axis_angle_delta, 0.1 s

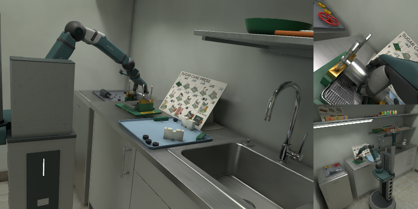R 170 -594 998, 0 -1 -100, 16 -99 0, 40, tips 16 18 124, 21 73 125, 5 73 125. Base. Camera -1246 135 1371, 83 -50 -25, -49 -86 12

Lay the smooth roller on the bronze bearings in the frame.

position: 0.0 0.1 0.0; rotation: 0.08 -0.66 0.74 0.2; gripper: 2.5; thumb: 0.1 1.2 -0.2; index: 0.0 -0.7 -0.1; middle: 0.0 -0.4 -0.1
base: 0.0 0.0 0.0
